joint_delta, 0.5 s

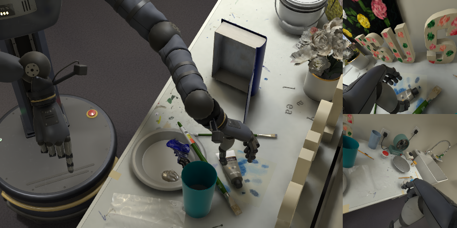R joints 103 14 -99 88 -114 76 -102, 605 18 236, 0 0 -100, 100 0 0, 72, tips 15 -12 123, 16 105 124, 6 44 74, -10 40 66, -22 39 60. L joints 57 30 -32 57 9 -89 89, 697 452 100, 20 -6 -98, -14 -99 3, 54, tips 15 -12 124, 21 -81 126, 4 -81 126, -12 -82 122, -27 -84 109. Torso joints 634. Camera 1460 -18 1374, -59 22 -78, 35 94 0

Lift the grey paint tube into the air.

R500500500500500500500499t500500500i500500500m500500500r500499500l501500500 L459476498440479582529501t500500500i500499500m500500500r500500500l500500500
